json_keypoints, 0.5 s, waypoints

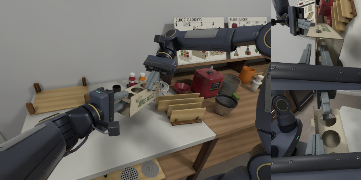R 431 -41 287, -37 75 -55, 92 39 -9, 1. L 427 61 277, 38 -91 -16, -14 12 -98, 22. Base. Camera 91 246 569, 69 -46 -56, -53 -84 5
{"right": {"points": [475.0, -131.2, 352.7, 421.2, -45.0, 288.2, 440.1, -37.0, 286.3]}, "left": {"points": [381.9, 170.0, 296.4, 424.2, 63.0, 256.2, 430.2, 58.2, 297.7]}, "base": [0.0, 0.0, 0.000]}

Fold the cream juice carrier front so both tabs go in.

{"right": {"points": [475.2, -131.3, 352.3, 422.3, -44.6, 287.6, 440.7, -36.9, 286.0]}, "left": {"points": [360.9, 214.6, 305.2, 398.8, 109.6, 245.0, 419.3, 103.6, 324.3]}, "base": [0.1, 0.0, 0.000]}
